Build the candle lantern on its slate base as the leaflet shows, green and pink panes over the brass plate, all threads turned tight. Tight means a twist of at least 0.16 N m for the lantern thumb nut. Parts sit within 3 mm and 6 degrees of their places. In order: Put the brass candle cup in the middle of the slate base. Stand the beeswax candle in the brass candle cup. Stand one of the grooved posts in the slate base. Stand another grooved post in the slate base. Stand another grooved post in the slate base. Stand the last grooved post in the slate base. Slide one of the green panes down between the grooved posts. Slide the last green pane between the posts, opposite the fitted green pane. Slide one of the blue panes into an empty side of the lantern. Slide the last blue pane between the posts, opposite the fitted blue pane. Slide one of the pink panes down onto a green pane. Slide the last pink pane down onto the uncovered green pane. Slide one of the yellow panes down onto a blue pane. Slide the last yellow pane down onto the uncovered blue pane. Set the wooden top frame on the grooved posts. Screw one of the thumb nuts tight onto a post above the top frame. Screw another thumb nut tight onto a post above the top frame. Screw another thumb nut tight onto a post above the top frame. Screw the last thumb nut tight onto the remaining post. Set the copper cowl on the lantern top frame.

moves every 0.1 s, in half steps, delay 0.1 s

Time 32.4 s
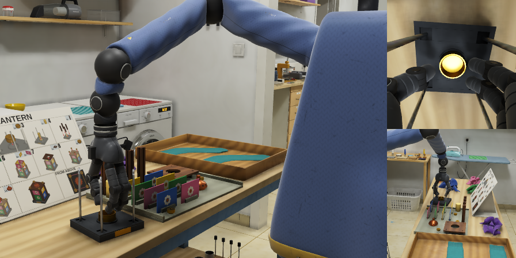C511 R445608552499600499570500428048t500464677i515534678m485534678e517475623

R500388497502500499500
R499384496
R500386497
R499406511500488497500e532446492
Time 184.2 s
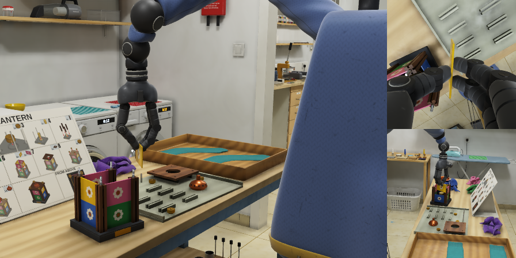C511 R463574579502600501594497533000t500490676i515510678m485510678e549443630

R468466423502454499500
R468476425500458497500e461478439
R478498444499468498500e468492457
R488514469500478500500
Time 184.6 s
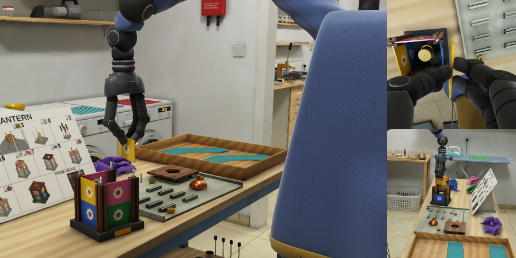C511 R457567564503600502579496562000t500490676i515510678m485510678e541437617

R497514487
R499506496498496501500
R500498497
hold
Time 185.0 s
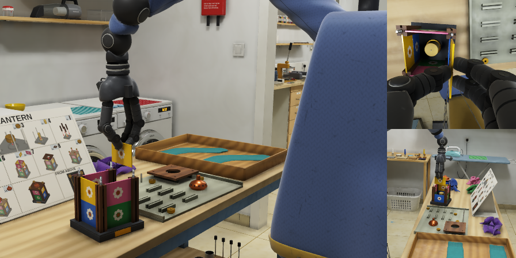C511 R455570560503600502572496570000t500490676i515510678m485510678e538437614

hold
hold
R500500497
R502502499501502502500
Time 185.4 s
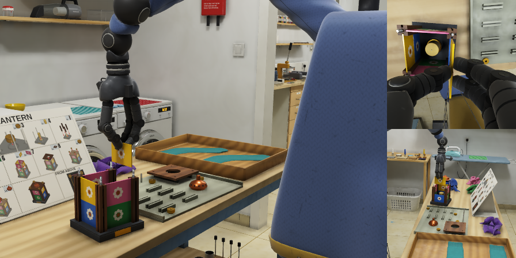C511 R455569560502600502572497570000t500490676i515510678m485510678e538437614

R503506497
R502508496501502502500
R502510496
R500510497
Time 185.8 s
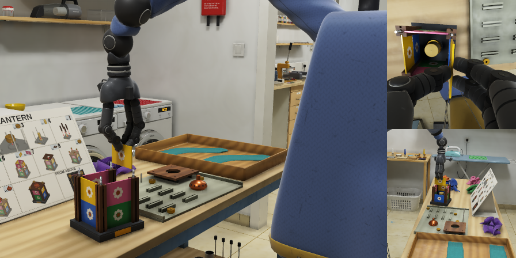C511 R455571560502600503572497569000t500490676i515510678m485510678e537438614

R500510497
R500508497
R500508497
R500508497
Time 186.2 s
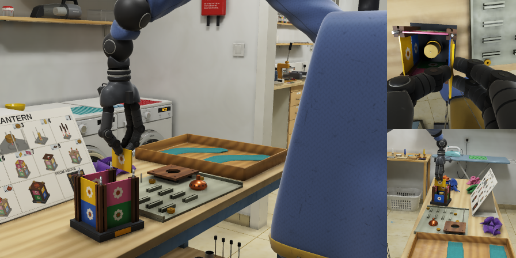C511 R455573560502600503573497569000t500490676i515510678m485510678e536440615

R500510497
R500510497
R502508496
R502508496
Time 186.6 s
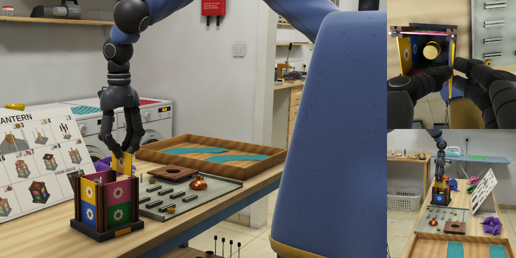C511 R455576560502600503573497569000t500490676i515510678m485510678e535441615

R500510497
R500510497
R500506497
R500502497
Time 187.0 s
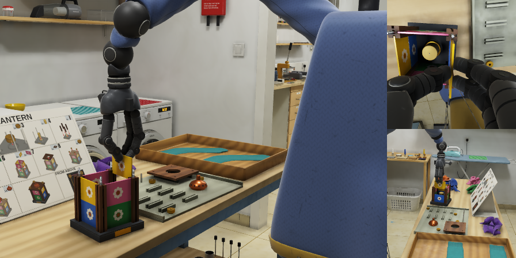C511 R455578560502600503573497569000t500490676i515510678m485510678e534442616

hold
hold
hold
R500514497
R500530497
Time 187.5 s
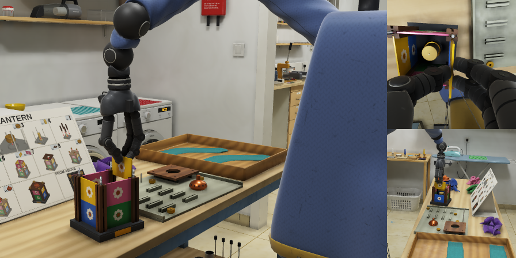C511 R455579560501600503573497569000t500490676i515510678m485510678e534443616

R500546497
R500550497e476528502
R502544496e477526500
R502528496
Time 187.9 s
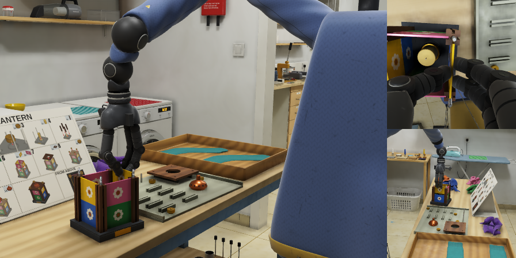C511 R455588560502600503573497569000t500490676i515510678m485510678e530448617

R502514496
hold
hold
hold
R500498497
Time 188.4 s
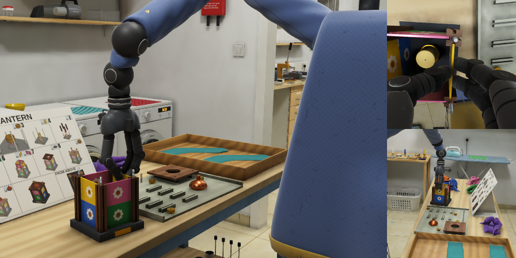C511 R455591560501600503573497569000t500490676i515509678m485510678e529450617

hold
hold
hold
R500498497
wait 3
Rt500510496i500491496m500492497
R500502497t500503499i500497499m500498499
R502504499t500499500i500501500m500501500
Rt500498500i500502500m500502500
Rt500497500i500503500m500503500
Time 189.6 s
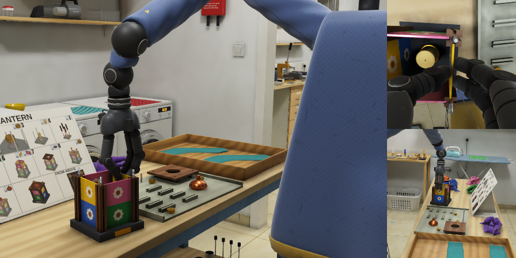C511 R455591560501600503573497569000t500488676i515511678m485511678e529450617

Rt500496500i500505500m500504500
Rt500487500i500513500m500513500
Rt500480500i500520500m500520500
Rt500475500i500524500m500524500
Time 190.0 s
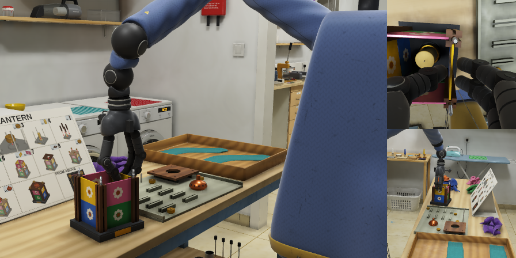C511 R455592560502600503573497569018t500479677i515519678m485519678e528450617

Rt500473500i500527500m500527500
Rt500473500i500528500m500528500
Rt500473500i500528500m500528500
Rt500477500i500528500m500527500
